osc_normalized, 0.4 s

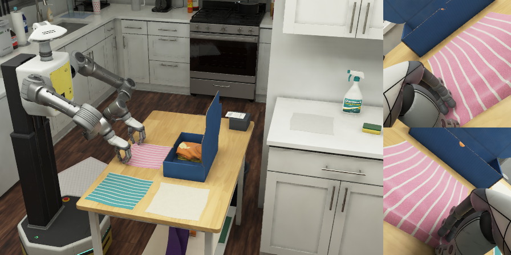R 478 -97 16, 0 0 -100, 100 -3 0, 11, tips 16 34 135, 25 61 135, 6 61 135, -11 61 132. L 486 103 16, 0 0 -100, -100 3 0, 17, tips 15 -30 135, 25 -64 135, 7 -61 135, -11 -59 132. Base. Camera 1264 -2031 1245, -19 87 -45, 98 21 0

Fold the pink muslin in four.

[0.012, -0.002, -0.001, 0.000, 0.000, 0.000, 1.00, 0.007, 0.040, 0.003, 0.000, -0.046, -0.003, 0.000, -0.039, 0.001, 0.000, -0.043, 0.001, 0.012, -0.001, 0.003, 0.000, 0.000, 0.000, 1.00, 0.008, -0.032, 0.000, 0.000, 0.031, 0.001, 0.000, 0.038, 0.001, 0.000, 0.030, 0.001, 0.000, 0.000, 0.000]
